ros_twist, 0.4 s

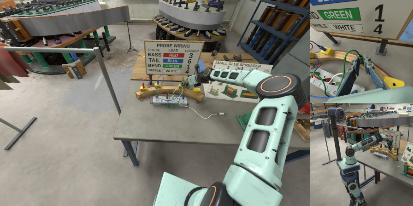R 769 206 132, 48 52 -71, 73 -68 0, 15. Base. Camera -9 162 712, 63 24 -74, 35 -94 0

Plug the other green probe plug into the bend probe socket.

twist: {linear: {x: 0.000, y: 0.000, z: 0.002}, angular: {x: 0.02, y: -0.02, z: -0.01}}
gripper: {position: 0.000}
cmd_vel: {linear: {x: 0.000, y: 0.000}, angular: {z: 0.000}}
